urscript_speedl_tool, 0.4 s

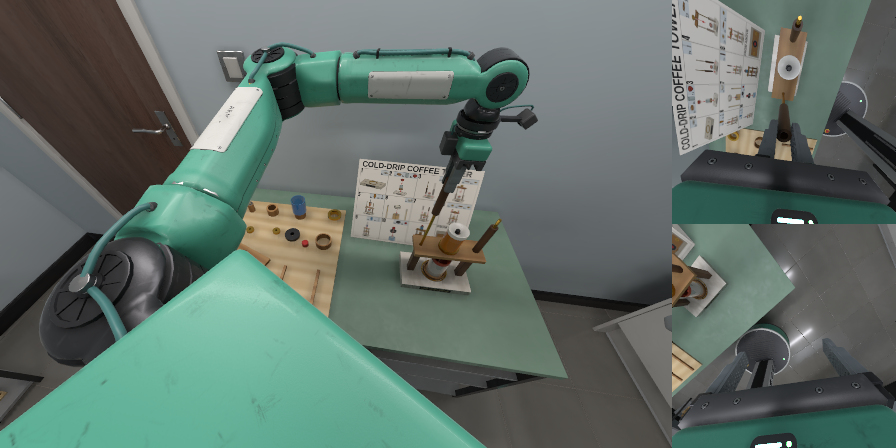R 511 326 67, 0 100 0, 78 0 -62, 110. L 255 336 413, 1 100 -1, -14 -1 -99, 19. Base. Head 38 49. Camera 1475, 0 76 65, 100 0 0

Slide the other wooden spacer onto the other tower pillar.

speedl(in_tool([0.000, 0.000, 0.000, 0.00, 0.00, 0.00]), a=5) # right
rq_move(0) # right
speedl(in_tool([-0.006, -0.009, 0.021, -0.05, 0.07, 0.00]), a=5) # left
rq_move(225) # left
set_base([0.000, 0.000, 0.000])
set_head([0.00, 0.00])
